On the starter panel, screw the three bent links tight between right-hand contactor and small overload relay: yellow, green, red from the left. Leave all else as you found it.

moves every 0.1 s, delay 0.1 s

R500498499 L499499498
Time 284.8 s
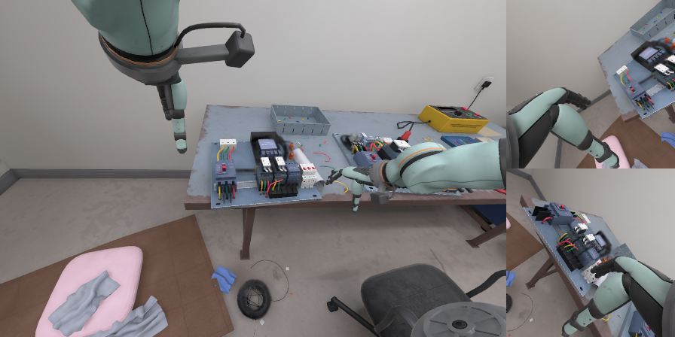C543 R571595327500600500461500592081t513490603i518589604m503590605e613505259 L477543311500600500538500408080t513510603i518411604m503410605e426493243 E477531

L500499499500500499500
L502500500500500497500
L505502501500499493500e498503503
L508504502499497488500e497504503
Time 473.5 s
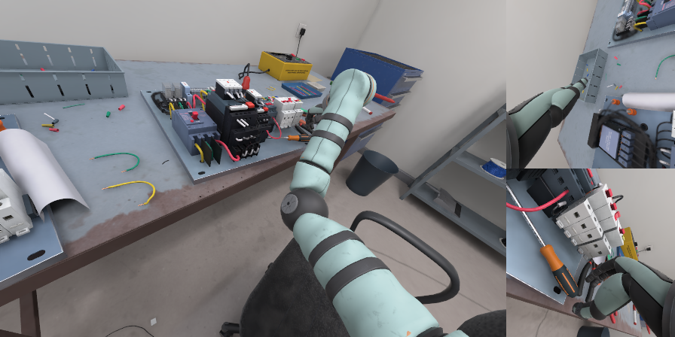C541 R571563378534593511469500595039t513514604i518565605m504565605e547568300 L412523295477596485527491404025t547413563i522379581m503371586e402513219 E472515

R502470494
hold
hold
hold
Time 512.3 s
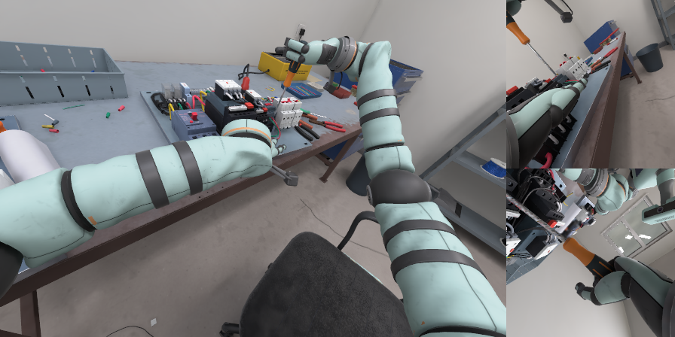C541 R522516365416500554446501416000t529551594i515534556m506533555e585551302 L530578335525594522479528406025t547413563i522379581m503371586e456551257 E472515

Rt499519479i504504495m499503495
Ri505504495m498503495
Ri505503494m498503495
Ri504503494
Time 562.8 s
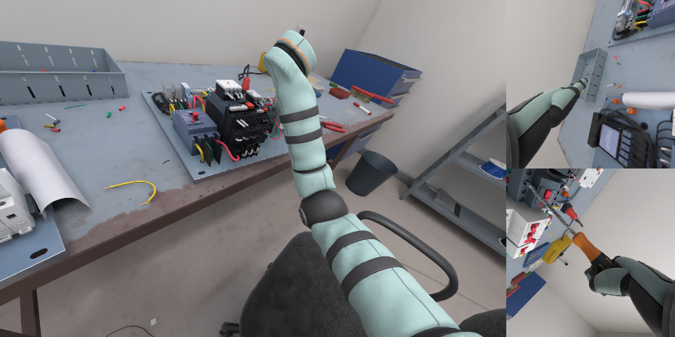C541 R544522382585502552448497585000t531567575i518537557m505539559e554570302 L412523296478596484528491404024t547413563i522379581m504373589e402514221 E472515

R501503497
hold
hold
R500496502500498497500
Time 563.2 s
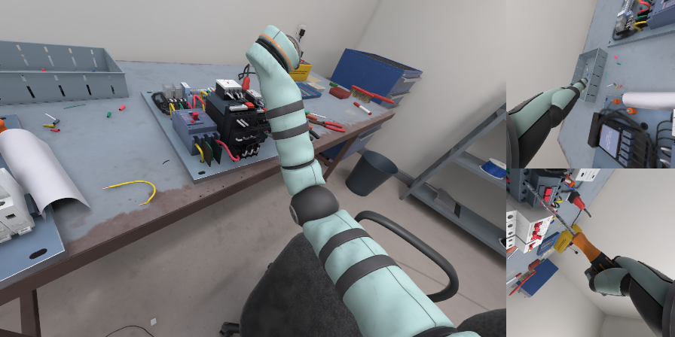C541 R544522381588501547453496588000t531567575i518536557m505539558e552569302 L412523296478596484528491404024t547413563i522379581m504373589e402514221 E472515

R500490503500492498500
R500489505501482499500
R499490505501472499500
R497493505500468500500e539504500
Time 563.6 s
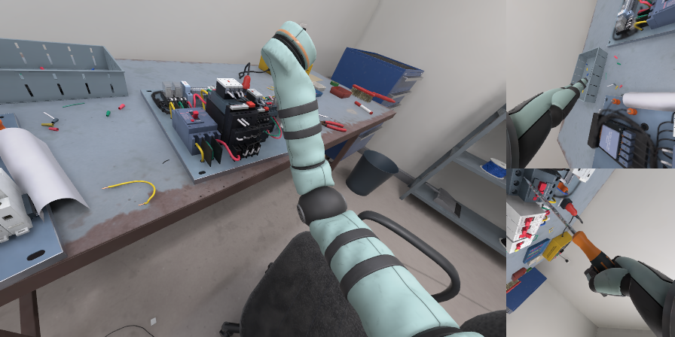C541 R543518383573499568432497573000t531566576i518536556m505537558e560570302 L412523295478596484528491404024t547413563i522379581m504373589e402514220 E472515

R496495506500467500500
R494496506500466500500
R493496505500466500500
R492497503500466500500
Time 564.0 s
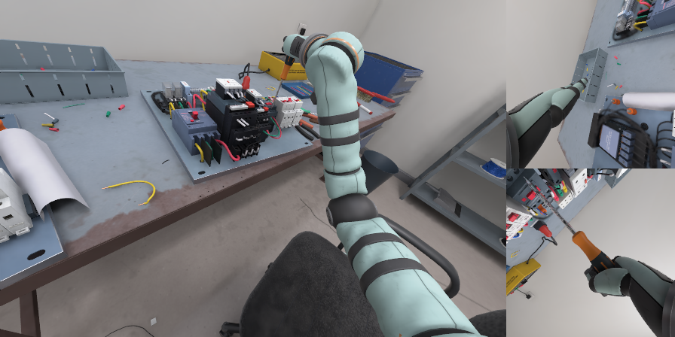C541 R538517387532499595405497532000t531566576i518536556m505537557e577568301 L412523295478596484528491404024t547413563i522379581m504373589e402514220 E472515

R492497502500466500500
R492497501500466500500e517486498
R492497500499466501500e500487502
R491497498499467501500
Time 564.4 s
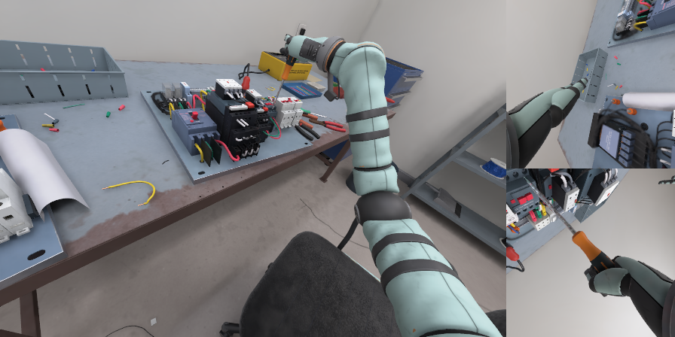C541 R532517388483500598402497483000t531566576i518536556m505537557e586563301 L412523295477596484528491404024t547413563i522379581m504373589e402514220 E472515

R491497497500467501500
R490496495500466500500
R490496493501468500500
R493496493501480501500
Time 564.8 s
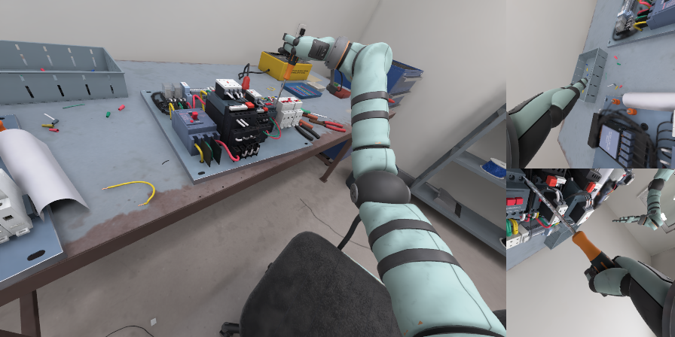C541 R527516386438499579422497438000t531566576i518536556m505537557e576549304 L412523295477596484528491404024t547413563i522379581m504373589e402514220 E472515

hold
hold
hold
hold
